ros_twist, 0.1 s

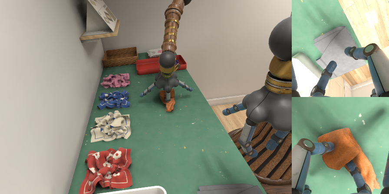R 660 -83 47, 0 -42 -91, 1 91 -42, 47, tips 0 -34 179, 144 0 160, 0 33 179, -145 0 159. L 502 556 238, 0 0 -100, -97 -24 0, 35, tips 0 27 179, 146 0 157, 0 -27 179, -146 0 158. Base. Camera 788 893 644, -1 -85 -52, -99 7 -10

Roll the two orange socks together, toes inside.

right_twist: {linear: {x: -0.001, y: 0.023, z: 0.003}, angular: {x: 0.59, y: 0.03, z: 0.01}}
right_gripper: {position: 0.047}
right_thumb: {thumb_x: 0.000, thumb_y: 0.000, thumb_z: 0.000}
right_index: {index_x: 0.000, index_y: 0.000, index_z: 0.000}
right_middle: {middle_x: 0.000, middle_y: 0.000, middle_z: 0.000}
right_ring: {ring_x: 0.000, ring_y: 0.000, ring_z: 0.000}
left_twist: {linear: {x: 0.000, y: 0.000, z: 0.000}, angular: {x: 0.00, y: 0.00, z: 0.00}}
left_gripper: {position: 0.035}
left_thumb: {thumb_x: 0.000, thumb_y: 0.000, thumb_z: 0.000}
left_index: {index_x: 0.000, index_y: 0.000, index_z: 0.000}
left_middle: {middle_x: 0.000, middle_y: 0.000, middle_z: 0.000}
left_ring: {ring_x: 0.000, ring_y: 0.000, ring_z: 0.000}
cmd_vel: {linear: {x: 0.000, y: 0.000}, angular: {z: 0.00}}
